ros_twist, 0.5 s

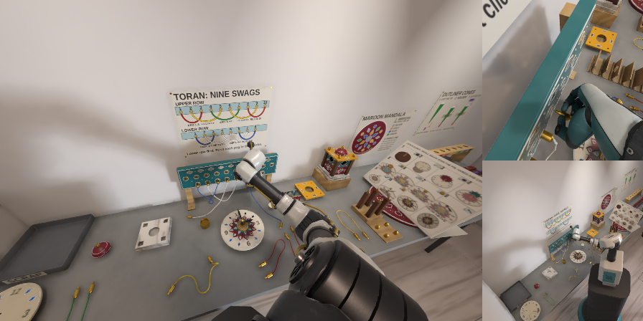R 474 -518 156, 59 22 -77, -36 -79 -50, 1, tips 18 34 106, 18 57 108, 6 45 63, -10 43 56, -22 42 51. Base. Head -45 35. Camera 56 -68 717, 58 -58 -58, -71 -71 0

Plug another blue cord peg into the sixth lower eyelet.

twist: {linear: {x: 0.013, y: -0.008, z: 0.000}, angular: {x: -0.01, y: 0.00, z: -0.01}}
gripper: {position: 0.000}
thumb: {thumb_x: 0.000, thumb_y: 0.000, thumb_z: 0.000}
index: {index_x: 0.000, index_y: 0.000, index_z: 0.000}
middle: {middle_x: 0.000, middle_y: 0.000, middle_z: 0.000}
ring: {ring_x: 0.000, ring_y: 0.000, ring_z: 0.000}
little: {little_x: 0.000, little_y: 0.000, little_z: 0.000}
cmd_vel: {linear: {x: 0.000, y: 0.000}, angular: {z: 0.000}}
head: {pan: 0.00, tilt: 0.00}
